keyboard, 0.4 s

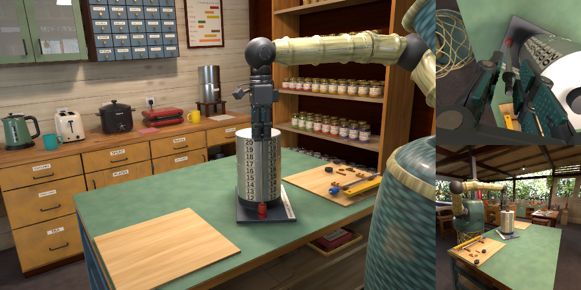R 117 237 934, -1 100 -1, -7 1 100, 24. Camera 529, -2 27 96, 100 6 0

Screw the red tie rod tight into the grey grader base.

> q46
